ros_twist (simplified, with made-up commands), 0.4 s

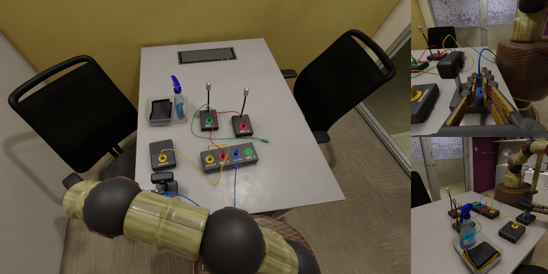R 236 385 93, 19 -96 -20, -98 -20 -1, 11. Base. Head 3 58. Camera 42 203 850, 53 2 -85, 5 -100 1

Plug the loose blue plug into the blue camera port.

twist: {linear: {x: 0.000, y: -0.004, z: -0.043}, angular: {x: 0.00, y: 0.00, z: -0.03}}
gripper: {position: 0.000}
cmd_vel: {linear: {x: 0.000, y: 0.000}, angular: {z: 0.000}}
head: {pan: 0.00, tilt: 0.00}
